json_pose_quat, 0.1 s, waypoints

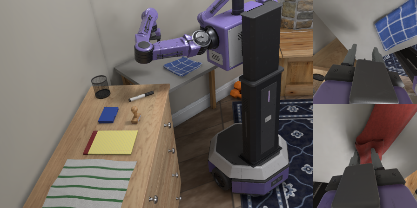R 461 -62 88, 8 -9 -99, 66 -75 12, 36. L 419 357 231, 1 0 -100, -57 -82 -1, 49. Base. Camera -1176 1186 1093, 74 -36 -57, -52 -84 -14
{"right": {"position": [0.461, -0.062, 0.088], "rotation": [0.055, 0.934, 0.352, 0.020], "gripper": 0.036}, "left": {"position": [0.419, 0.357, 0.231], "rotation": [0.003, -0.955, 0.297, -0.004], "gripper": 0.049}, "base": [0.000, 0.000, 0.000]}

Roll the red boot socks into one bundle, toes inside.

{"right": {"position": [0.470, -0.075, 0.078], "rotation": [0.042, 0.934, 0.355, 0.014], "gripper": 0.011}, "left": {"position": [0.421, 0.357, 0.230], "rotation": [0.002, -0.953, 0.302, -0.002]}}
